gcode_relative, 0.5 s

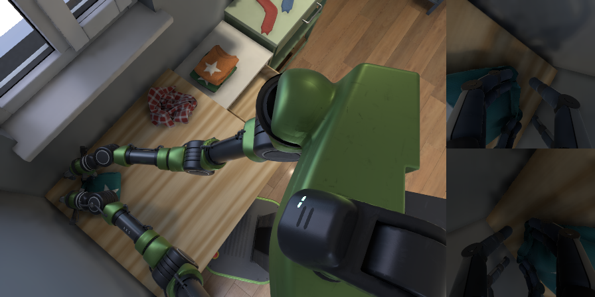R 753 -85 810, 44 25 -86, -77 -39 -50, 29, tips 0 -22 145, 12 21 146, -12 26 147. L 730 19 810, 46 12 -88, 89 -1 46, 27, tips 0 23 146, 12 -21 146, -12 -22 147. Base. Camera 180 4 1918, 3 -28 -96, -98 -20 3

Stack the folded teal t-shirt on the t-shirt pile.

T1 G91 G1 X2.2 Y-0.1 Z1.6 A0.0 B-0.6 C-0.4 S26.8
T1 M100 (middle) 0.0 -5.1 -0.3
T2 G91 G1 X2.1 Y-0.6 Z1.6 A-0.1 B-0.2 C0.0 S26.1
T2 M100 (middle) 0.0 1.0 0.5
